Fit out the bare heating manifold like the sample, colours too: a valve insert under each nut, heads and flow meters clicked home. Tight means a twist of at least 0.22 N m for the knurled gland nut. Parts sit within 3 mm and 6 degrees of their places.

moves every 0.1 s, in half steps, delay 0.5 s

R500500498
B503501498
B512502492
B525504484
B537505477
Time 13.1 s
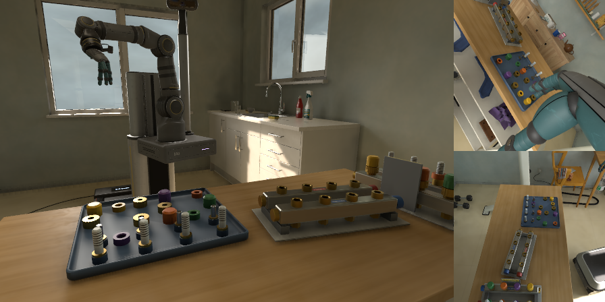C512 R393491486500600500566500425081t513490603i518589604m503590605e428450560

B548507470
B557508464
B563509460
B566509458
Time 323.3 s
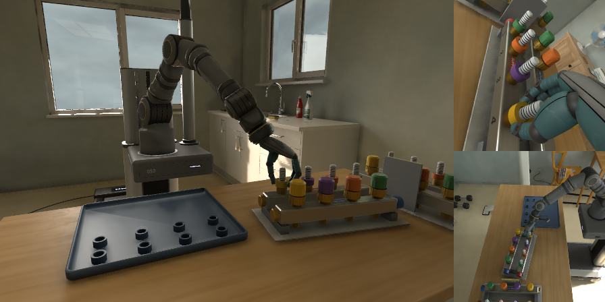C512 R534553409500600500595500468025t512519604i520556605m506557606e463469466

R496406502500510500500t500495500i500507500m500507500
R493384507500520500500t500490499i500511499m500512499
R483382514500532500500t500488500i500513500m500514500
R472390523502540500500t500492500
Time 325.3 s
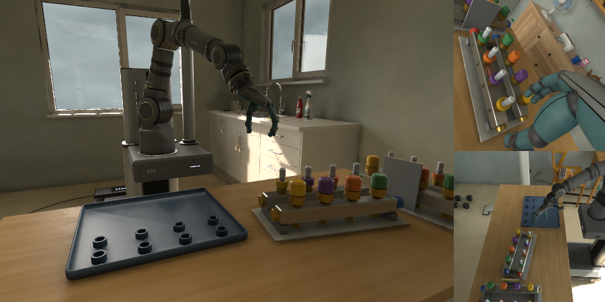C512 R521523421500600500574500433057t513504605i520573605m506574606e448453490

hold
hold
hold
hold
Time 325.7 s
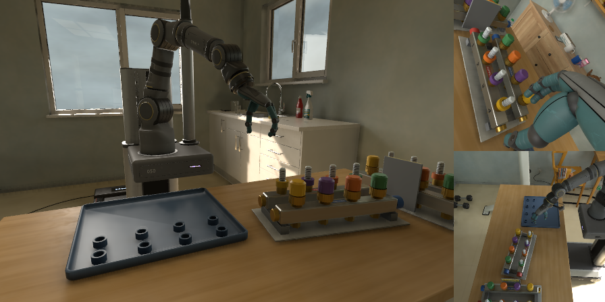C512 R521523421500600500574500433057t513504605i520573605m506574606e448453490

done
